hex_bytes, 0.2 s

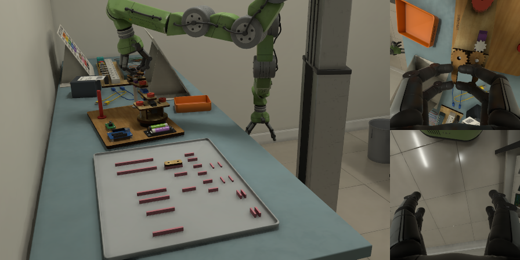R 307 795 1922, 0 100 0, -100 0 -6, 126, tips 18 -74 147, 18 74 147, -18 74 147, -18 -74 147. L -228 340 1518, 18 97 18, -85 25 -46, 7, tips 19 12 130, 18 -11 130, -18 -9 131, -18 9 130. Base. Camera 1314, -1 36 93, 100 3 0

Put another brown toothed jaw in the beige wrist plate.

8008008008008008000008008008008008008008008008008008008007F07FF7ED8E279F7F2FFF800800800800800800800800800800800800800800800
